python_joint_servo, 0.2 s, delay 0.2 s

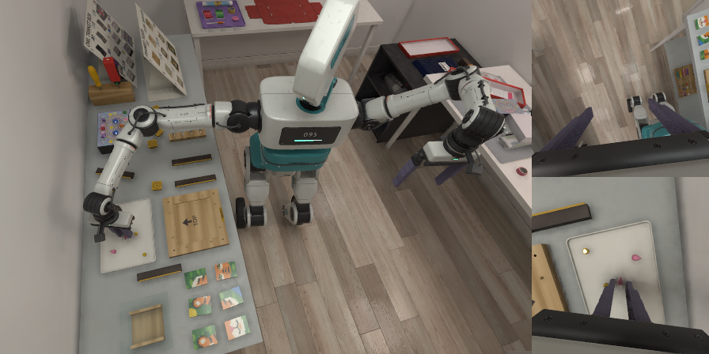R joints 15 91 -30 70 -84 77 -10, 333 -675 28, 0 0 -100, -19 -98 0, 25. L joints -18 140 49 88 139 -106 35, 379 275 425, 0 0 -100, 0 -100 0, 128. Torso joints 308. Base. Camera 756 -298 1121, -50 14 -85, 11 99 10
right.servo_j([0.260, 1.592, -0.515, 1.223, -1.461, 1.341, -0.177])
right.gripper.move(0.025)
left.servo_j([-0.312, 2.449, 0.848, 1.529, 2.422, -1.858, 0.609])
left.gripper.move(0.128)
torso.move(0.308)
base.move(0.000, 0.000, 0.000)

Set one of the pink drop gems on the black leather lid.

right.servo_j([0.263, 1.560, -0.510, 1.205, -1.490, 1.338, -0.176])
